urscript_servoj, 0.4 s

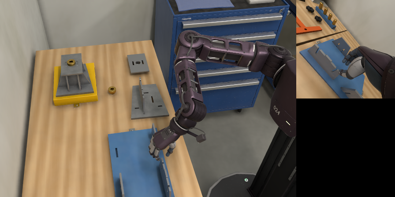R joints 100 32 -106 109 55 -70 85, 537 -51 132, 1 -1 -100, 100 3 1, 21, tips 13 23 104, 18 57 105, 3 57 105, -10 57 102, -23 58 92. Torso joints 668. Base. Camera 820 514 1041, -26 -65 -71, -94 35 2
servoj([1.7374, 0.5600, -1.8541, 1.8999, 0.9659, -1.2217, 1.4820])
rq_move(187)
set_thumb([0.013, 0.023, 0.104])
set_index([0.018, 0.057, 0.105])
set_middle([0.003, 0.057, 0.105])
set_ring([-0.010, 0.057, 0.102])
set_little([-0.023, 0.058, 0.092])
set_torso([0.668])
set_base([0.000, 0.000, 0.0000])

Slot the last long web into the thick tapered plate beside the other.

servoj([1.7463, 0.4032, -1.8928, 1.7888, 0.9964, -1.1933, 1.5447])
rq_move(186)
set_thumb([0.013, 0.022, 0.104])
set_little([-0.023, 0.059, 0.092])
set_torso([0.670])
